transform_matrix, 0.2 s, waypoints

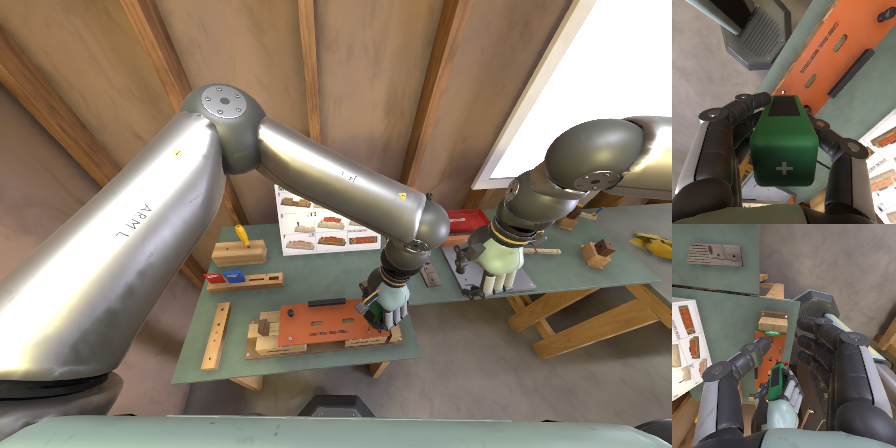R 379 -288 1209, 0 -1 -100, -96 -29 0, 30, tips 0 -25 145, 23 23 146, 0 23 146, -23 23 146. L 350 -96 1100, -9 11 -99, 80 60 0, 36, tips 0 28 144, 23 -23 146, 0 -26 146, -23 -23 146. Base. Camera 133 -2 1648, 68 1 -74, 1 -100 0
right matrix: 0.294 -0.956 0.000 0.379 -0.956 -0.294 -0.008 -0.288 0.008 0.002 -1.000 1.209; gripper: 0.030; thumb: 0.000 -0.025 0.145; index: 0.023 0.023 0.146; middle: 0.000 0.023 0.146; ring: -0.023 0.023 0.146
left matrix: -0.595 0.799 -0.086 0.350 0.791 0.601 0.114 -0.096 0.143 0.000 -0.990 1.100; gripper: 0.036; thumb: 0.000 0.028 0.144; index: 0.023 -0.023 0.146; middle: 0.000 -0.026 0.146; ring: -0.023 -0.023 0.146
base: 0.000 0.000 0.000

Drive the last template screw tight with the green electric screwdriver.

right matrix: 0.294 -0.956 0.000 0.380 -0.956 -0.294 -0.009 -0.288 0.009 0.003 -1.000 1.209
left matrix: -0.578 0.811 -0.083 0.350 0.803 0.584 0.117 -0.096 0.144 0.001 -0.990 1.096; gripper: 0.021; thumb: 0.000 0.000 0.133; index: 0.023 -0.008 0.142; middle: 0.000 -0.008 0.141; ring: -0.023 -0.008 0.141
